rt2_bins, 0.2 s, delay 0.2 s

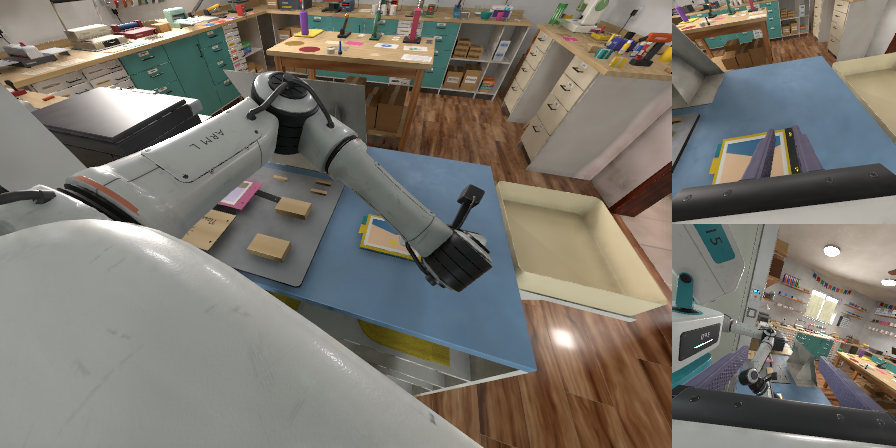R 425 -228 450, 2 100 -7, 99 0 16, 128. L 540 50 64, 76 20 -62, 26 -97 1, 32. Base. Head 34 50. Camera 134 42 471, 54 36 -76, 55 -83 0

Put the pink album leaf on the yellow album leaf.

0 128 128 128 128 128 128 0 117 164 132 126 140 104 112 128 128 128 128 128
